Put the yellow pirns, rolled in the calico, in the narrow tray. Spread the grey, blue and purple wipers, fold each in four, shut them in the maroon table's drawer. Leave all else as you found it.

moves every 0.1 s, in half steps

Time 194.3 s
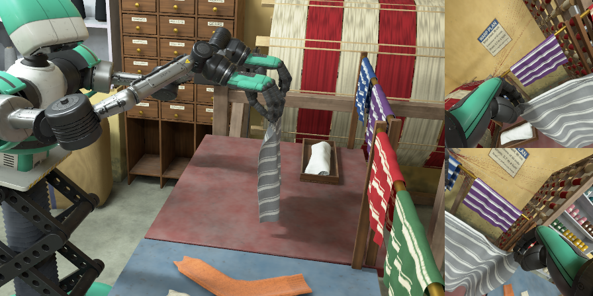C523 R533597524541591490588458479000t514543622i521556625m504556625r487552622l472554609e425589486 L543595575542591496410542509000t515458622i521444625m504443624r488448622l472446609e456608636

hold
hold
hold
hold
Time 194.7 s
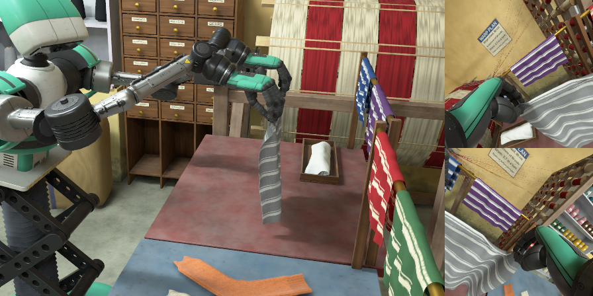C523 R533597525541591490588458479000t514543622i521556625m504556625r487552622l472554609e425589486 L543595575542591496410542508000t515458622i521444625m504443624r488448622l472446609e456608636

hold
hold
hold
hold
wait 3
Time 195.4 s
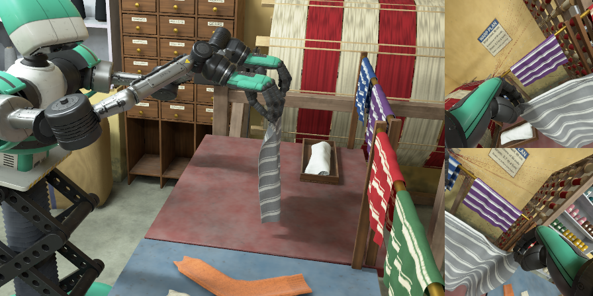C523 R533597524541591490588458479000t514543622i521556625m504556625r487552622l472554609e425589486 L543595575542591496410542508000t515458622i521444625m504443624r488448622l472446609e456608636

hold
hold
hold
hold
Re508520507
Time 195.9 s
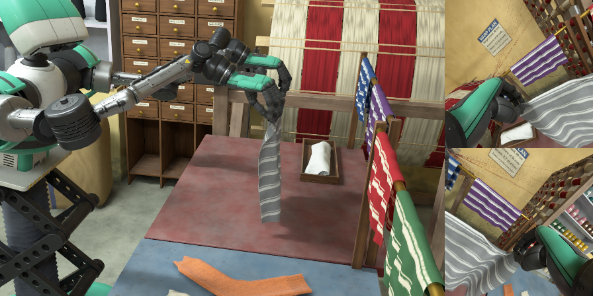C523 R533597524541591490588458479000t514543622i521556625m504556625r487552622l472554609e425589486 L543595575542591496410542508000t515458622i521444625m504443624r488448622l472446609e456608636

Re514542513
Re514558518
Re515556524
Re515554528
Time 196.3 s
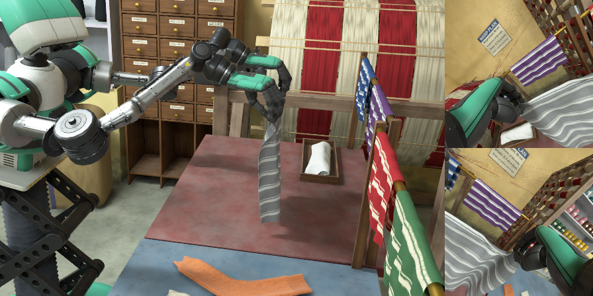C523 R533597525541591490588458479000t514543622i521556625m504556625r487552622l472554609e428599489 L543595575542591496410542508000t515458622i521444625m504443624r488448622l472446609e456608636

Re512554532
Re514554538
R501500502e511550542
Re511546546
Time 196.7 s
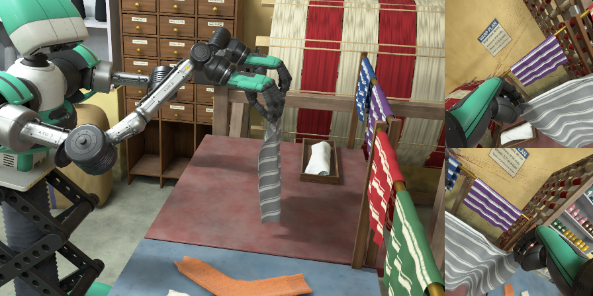C523 R533597525541591490588458479000t514543622i521556625m504556625r487552622l472554609e430610496 L543595575542591496410542508000t515458622i521444625m504443624r488448622l472446609e456608636

R498500501e506534537
Re503518519
hold
R500500500
